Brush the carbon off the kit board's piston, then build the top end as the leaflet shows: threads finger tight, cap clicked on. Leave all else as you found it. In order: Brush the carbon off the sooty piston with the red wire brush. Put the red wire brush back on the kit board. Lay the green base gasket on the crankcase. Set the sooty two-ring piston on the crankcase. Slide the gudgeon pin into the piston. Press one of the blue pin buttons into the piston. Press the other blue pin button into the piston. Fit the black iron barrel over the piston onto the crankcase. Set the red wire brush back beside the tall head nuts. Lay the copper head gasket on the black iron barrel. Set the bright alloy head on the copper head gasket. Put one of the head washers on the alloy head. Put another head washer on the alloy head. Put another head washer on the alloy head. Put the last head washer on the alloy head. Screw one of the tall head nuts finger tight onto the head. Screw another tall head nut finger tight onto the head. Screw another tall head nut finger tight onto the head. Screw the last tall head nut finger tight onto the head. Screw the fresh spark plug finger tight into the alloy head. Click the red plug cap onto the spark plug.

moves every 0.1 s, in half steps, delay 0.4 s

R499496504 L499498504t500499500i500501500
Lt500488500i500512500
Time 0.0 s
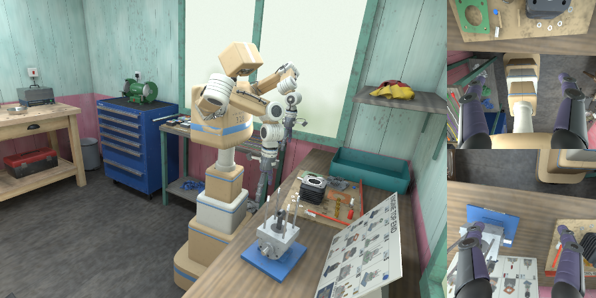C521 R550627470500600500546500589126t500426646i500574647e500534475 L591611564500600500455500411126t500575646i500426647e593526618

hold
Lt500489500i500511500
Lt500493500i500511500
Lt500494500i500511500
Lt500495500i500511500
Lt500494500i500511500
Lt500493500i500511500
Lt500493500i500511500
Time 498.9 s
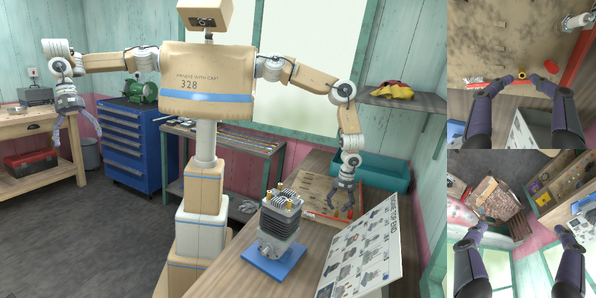C521 R384578456530589466594478525120t500432646i500568647e348525529 L638656490499600500596501473027t500522646i500479647e624535511

Lt500495500i500505500
hold
Lt500495500i500505500
Lt500495500i500506500
Lt500495500i500506500
Lt500495500i500506500
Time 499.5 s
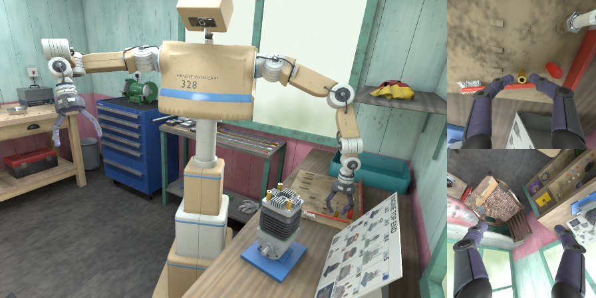C521 R384578456530589466594478525120t500432646i500568647e348525529 L638659490499600501596501473026t500522646i500479647e622539510

Lt500499500i500503500
Lt500495498i500508497
Lt500490495i500515493
Lt500486493i500520490
hold
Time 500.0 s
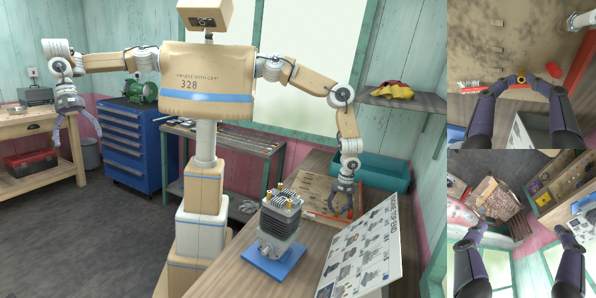C521 R384578456530589466594478525120t500432646i500568647e348525529 L638659490499600501596501473011t500514647i500486647e622539510

L499490502
L499482502t500487495
L499476502
L499472502
L499468502
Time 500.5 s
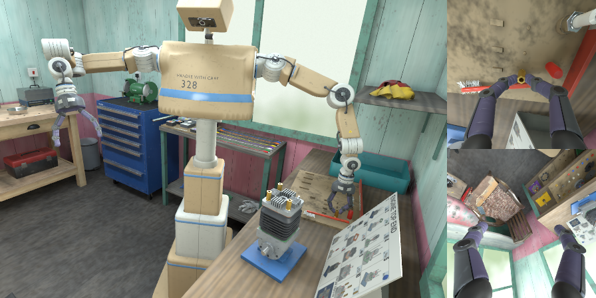C521 R384578456530589466594478525120t500432646i500568647e348525529 L638659490499600501596501473008t500513645i500488647e622539510

L499470504
L499482504
hold
hold
L498488489500492500500
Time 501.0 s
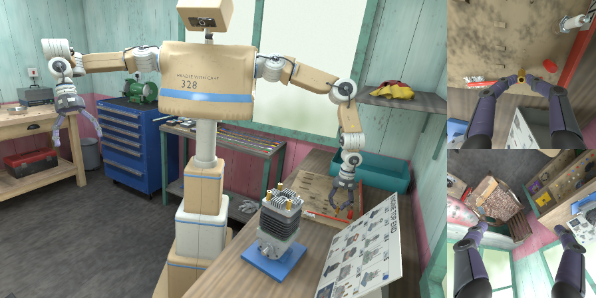C521 R384578456530589466594478525120t500432646i500568647e348525529 L638653490500600501596500473008t500513646i500488647e624533512

L494476475500482500500
L492466463500474500500
L489460454498470499500
L486458450500468500500
L484456448500464500500
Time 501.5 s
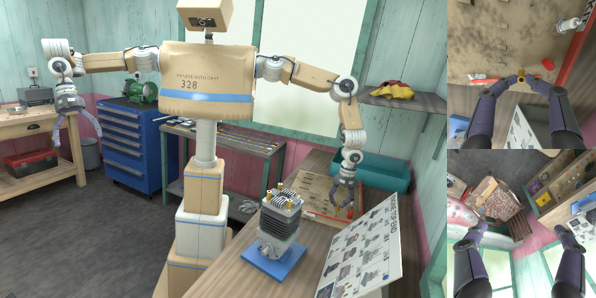C521 R384578456530589466594478525120t500432646i500568647e348525529 L638651489499600501597501475008t500513646i500488647e625531513

L481454445500462500500
L478454443500464500500
L474456446500464500500
L471456450500464500500
L469456451498464499500
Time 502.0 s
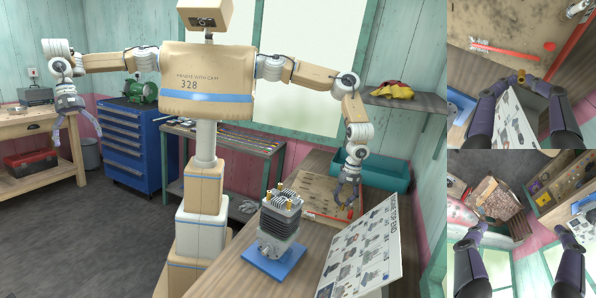C521 R384578456530589466594478525120t500432646i500568647e348525529 L635641476500600500600500504008t500513646i500488647e625528511

L467456455500464500500
L463456453500464500500
L459456454500464500500
L458456458500462500500
L456456461500462500500e482486468
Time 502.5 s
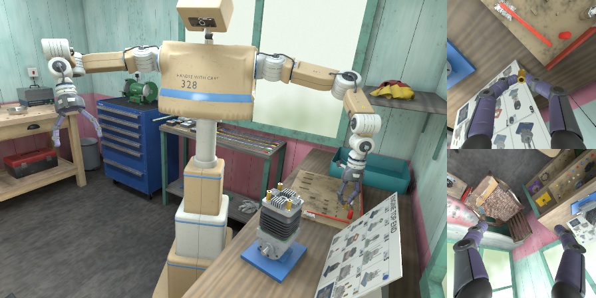C521 R384578456530589466594478525120t500432646i500568647e348525529 L628629461500600499593500538008t500513646i500488647e623527505

L451456464497464501500
L450454468497464501500
L449454471500464500500
L447456471500464500500
L445458476499464502500e478478467
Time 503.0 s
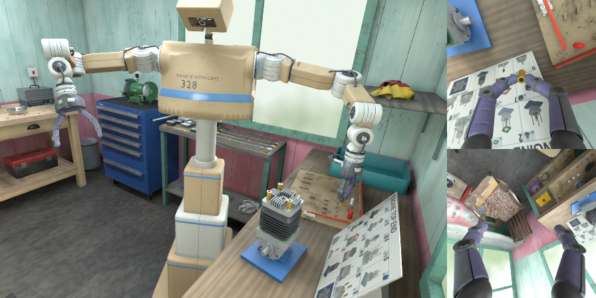C521 R384578456530589466594478525120t500432646i500568647e348525529 L617618448500600499574501567008t500513646i500488647e619525497

L443456480499462502500e477468469
L443454482499462502500e476466466
L441456486499464502500e475468470
L441458488499464502500e472468471
L441460488499462502500e468464470
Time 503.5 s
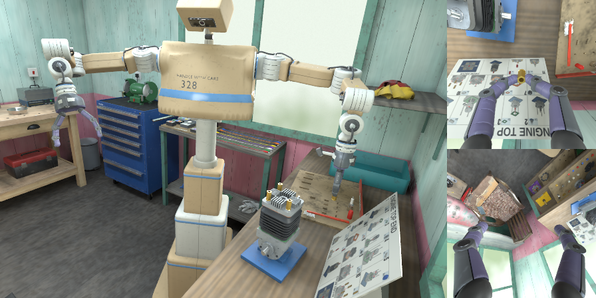C521 R384578456530589466594478525120t500432646i500568647e348525529 L603607440500600498547502588008t500513646i500488647e615521490

L442470490499462502500e464472468
L443482495499464502500e466478471
L446496498499466502500e467482474
L453508501499472502500e470488477
L470518500499482502500e475498481
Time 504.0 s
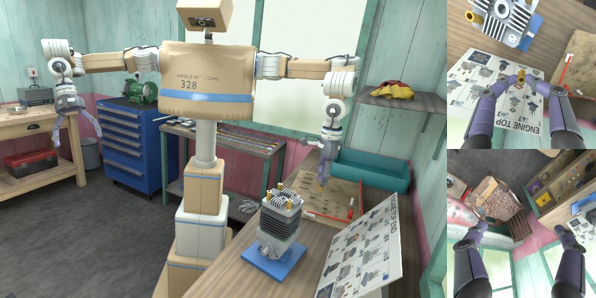C521 R384578456530589466594478525120t500432646i500568647e348525529 L587595435500600497514503599008t500513646i500488647e608511483

L489524502499492502500e487506489
L497518503499496502500
L501508503
L501502503
hold
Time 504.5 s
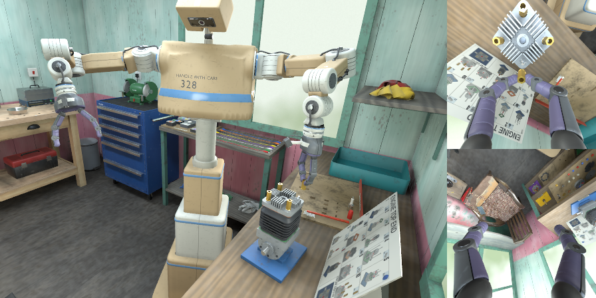C521 R384578456530589466594478525120t500432646i500568647e348525529 L574596433500600497486503599008t500513646i500488647e601507477

hold
hold
hold
hold
L503498503
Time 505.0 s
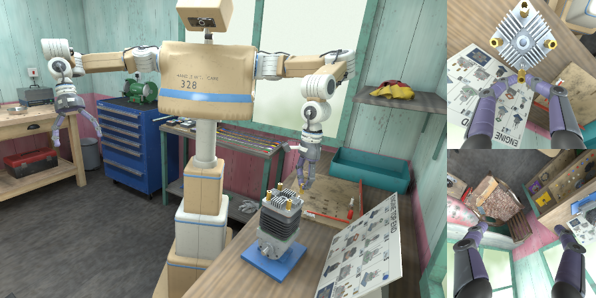C521 R384578456530589466594478525120t500432646i500568647e348525529 L573599433500600497485503599008t500513646i500488647e601508477

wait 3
L495506502501500498500
L489516502
L492512504
hold
hold
L501500503
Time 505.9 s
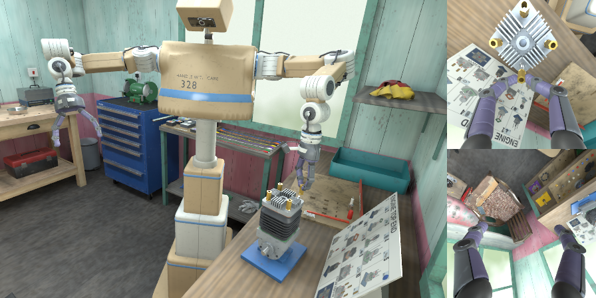C521 R384578456530589466594478525120t500432646i500568647e348525529 L572600433500600497485503599008t500513646i500488647e601509476

L499504502499500502500
L499506502
L501504503
hold
hold
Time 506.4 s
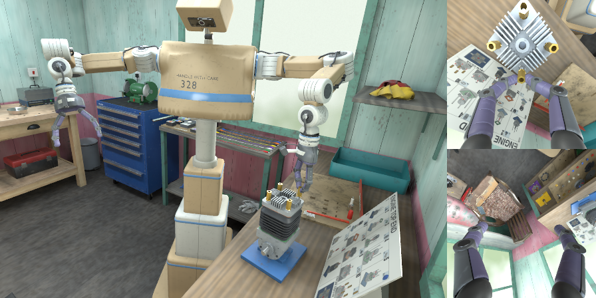C521 R384578456530589466594478525120t500432646i500568647e348525529 L572602433500600497485503599008t500513646i500488647e600510475

L501498504
hold
L501498503t500485493i500523489
L501502503t500481491i500527486
L501506503503500499500i500528485
L501508503504500499500
L501508503504508499500
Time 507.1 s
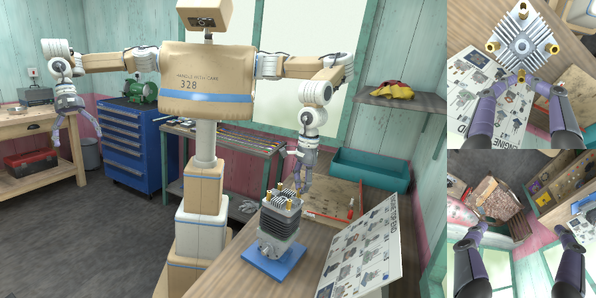C521 R384578456530589466594478525120t500432646i500568647e348525529 L571603433500600497485503599008t500513646i500488647e600511475

L501504503503546499500
L501502503500584500500
L501502503500602500500e489488494
L501502503500608500500
L501502503500612500500
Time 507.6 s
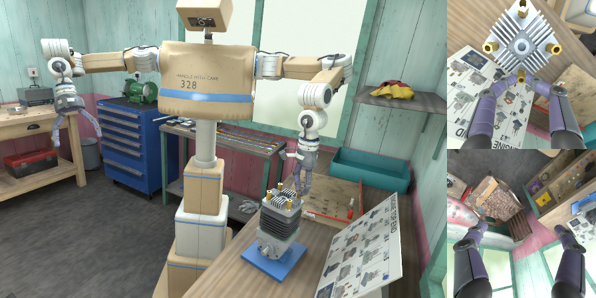C521 R384578456530589466594478525120t500432646i500568647e348525529 L572605433500600500487500599008t500512646i500488646e598512474

L501502504500610500500
L501502504501608498500
L501502503501608498500e495502496
L501502503500610500500
L501502504500610500500e495510496
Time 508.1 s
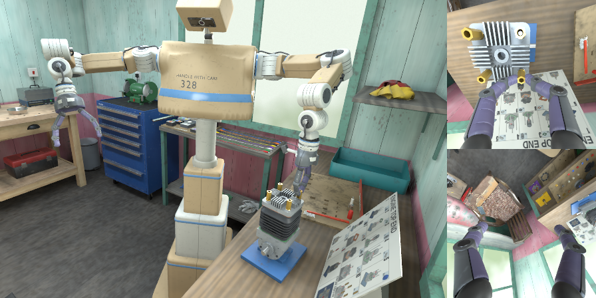C521 R384578456530589466594478525120t500432646i500568647e348525529 L572605433500600499571500571008t500512646i500488646e597509474

L501502504500610500500
L501502503500610500500e495506496
L501502503501610498500
L501502503501608498500e495502496
L501502503500608500500
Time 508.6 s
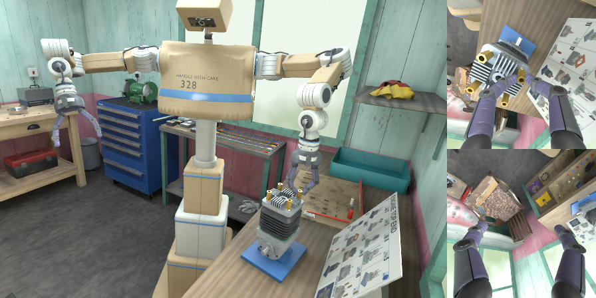C521 R384578456530589466594478525120t500432646i500568647e348525529 L572605433500600500598500478007t500512646i500488646e597508474

L501502503500610500500e497506497
L501502503500610500500
L501502503500608500500e497508497
L501502503500608500500
L501502503500610500500
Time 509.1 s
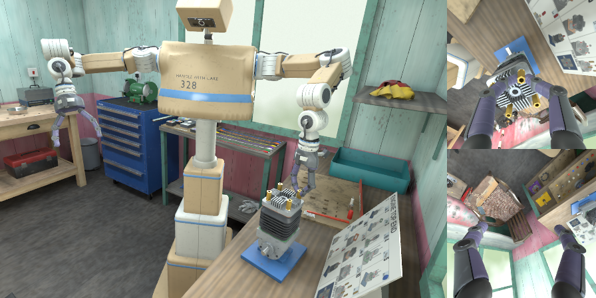C521 R384578456530589466594478525120t500432646i500568647e348525529 L572605433500600500532500405007t500512646i500488646e596508473

L501502503500610500500e495504496
L501502503500610500500
L501502503500608500500e497506497
L501502503500610500500
L501502503500608500500
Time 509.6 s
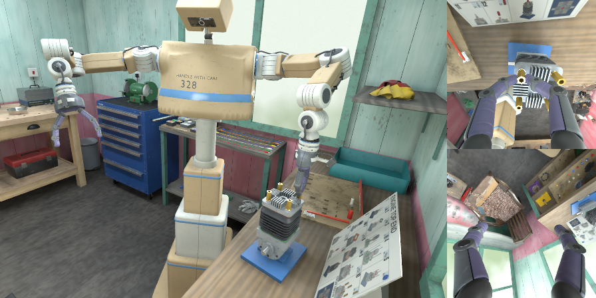C521 R384578456530589466594478525120t500432646i500568647e348525529 L572605433500600500437500422007t500512646i500488646e596508473

L501502503500600500500t500486493i500521490
L501502503499566502500t500495498i500508497
L501502503499524502500t500501500i500499500
Lt500503500i500497500
Lt500505500i500496500
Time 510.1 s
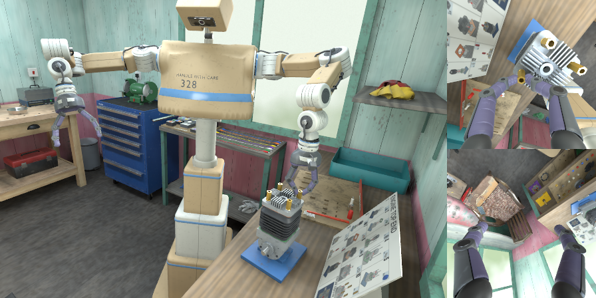C521 R384578456530589466594478525120t500432646i500568647e348525529 L572605433501600500401501513007t500512646i500488646e596507473

Lt500506500i500495500
hold
Lt500502500
L501496504500494500500i500499500
L501496503500456500500
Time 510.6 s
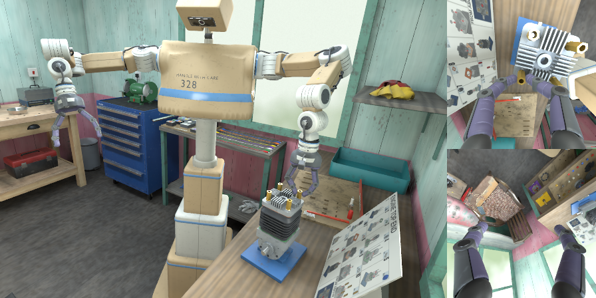C521 R384578456530589466594478525120t500432646i500568647e348525529 L571606433500600500409500541014t500515646i500485646e595506473

L503498503500416500500
L501498503500396500500
L501498503500392500500
L501498504500396500500
L501498504500392500500
